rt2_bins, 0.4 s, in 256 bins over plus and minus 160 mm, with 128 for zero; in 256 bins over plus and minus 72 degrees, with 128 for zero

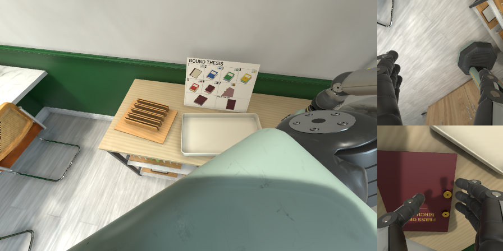R 146 -670 921, 0 0 -100, 100 3 0, 50, tips 0 -35 145, 23 33 147, 0 33 147, -23 33 146. L 388 578 1133, 0 0 -100, 0 -100 0, 126, tips 0 76 145, 23 -74 147, 0 -74 147, -23 -74 147. Base. Head -32 58. Camera 111 -38 1553, 45 -27 -85, -52 -85 0

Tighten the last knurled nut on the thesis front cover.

0 119 170 160 127 127 157 152 128 128 128 128 128 128 128 128 128 128 128 128 128 129 128 128 128 128 0 128 128 128 128 128 128 128 128 128 128 128 128 128 128 128 128 128
